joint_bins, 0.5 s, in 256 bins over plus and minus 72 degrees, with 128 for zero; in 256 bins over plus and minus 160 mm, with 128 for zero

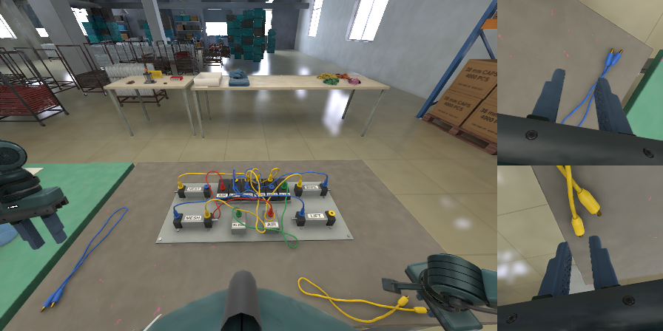R joints 71 97 -117 136 -141 77 -35, 202 -448 60, -1 -41 -91, 100 0 -1, 21. L joints 82 85 -86 98 99 -104 30, 324 469 198, -34 -10 -94, -28 96 0, 34. Torso joints 426. Base. Head -2 39. Camera 115 -2 585, 78 -2 -63, -3 -100 0

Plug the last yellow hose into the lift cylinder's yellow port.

116 99 120 121 111 157 160 49 128 128 128 128 128 128 128 79 128 128 128 128 128 128
